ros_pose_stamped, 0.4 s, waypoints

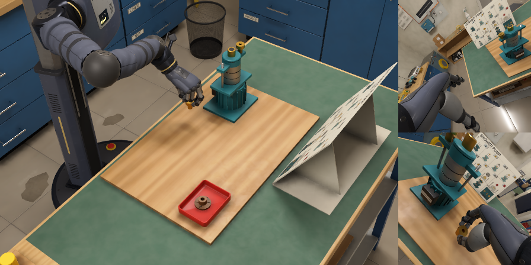R 453 -140 99, 0 0 -100, 100 -8 0, 20, tips 15 29 124, 24 63 125, 6 64 125, -10 40 61, -21 40 54. L 393 328 331, 0 0 -100, -99 17 0, 96, tips 15 12 123, 21 -106 124, 4 -106 125, -13 -107 122, -28 -104 102. Base. Camera 908 -1399 1261, -23 68 -70, 96 29 -3
right_pose: {position: {x: 0.4526, y: -0.1400, z: 0.0994}, orientation: {x: 0.736, y: 0.677, z: -0.001, w: 0.001}}
right_gripper: {position: 0.0196}
right_thumb: {thumb_x: 0.0151, thumb_y: 0.0288, thumb_z: 0.1242}
right_index: {index_x: 0.0241, index_y: 0.0626, index_z: 0.1253}
right_middle: {middle_x: 0.0061, middle_y: 0.0641, middle_z: 0.1251}
right_ring: {ring_x: -0.0101, ring_y: 0.0399, ring_z: 0.0606}
right_little: {little_x: -0.0212, little_y: 0.0403, little_z: 0.0545}
left_pose: {position: {x: 0.3926, y: 0.3278, z: 0.3311}, orientation: {x: 0.644, y: -0.765, z: -0.002, w: 0.001}}
left_gripper: {position: 0.0960}
left_thumb: {thumb_x: 0.0151, thumb_y: 0.0120, thumb_z: 0.1231}
left_index: {index_x: 0.0211, index_y: -0.1057, index_z: 0.1242}
left_middle: {middle_x: 0.0040, middle_y: -0.1062, middle_z: 0.1253}
left_ring: {ring_x: -0.0125, ring_y: -0.1069, ring_z: 0.1215}
left_little: {little_x: -0.0281, little_y: -0.1044, little_z: 0.1022}
base: {forward: 0.0000, left: 0.0000, turn_left: 0.000}

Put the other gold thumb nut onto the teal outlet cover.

right_pose: {position: {x: 0.4588, y: -0.1331, z: 0.2005}, orientation: {x: 0.631, y: 0.776, z: -0.002, w: 0.000}}
right_gripper: {position: 0.0046}
right_thumb: {thumb_x: 0.0171, thumb_y: 0.0448, thumb_z: 0.1192}
right_index: {index_x: 0.0221, index_y: 0.0546, index_z: 0.1233}
right_middle: {middle_x: 0.0060, middle_y: 0.0566, middle_z: 0.1221}
right_ring: {ring_x: -0.0101, ring_y: 0.0409, ring_z: 0.0577}
right_little: {little_x: -0.0214, little_y: 0.0411, little_z: 0.0519}
left_pose: {position: {x: 0.3921, y: 0.3282, z: 0.3309}, orientation: {x: 0.644, y: -0.765, z: -0.002, w: 0.001}}
base: {forward: 0.0001, left: 0.0000, turn_left: 0.000}
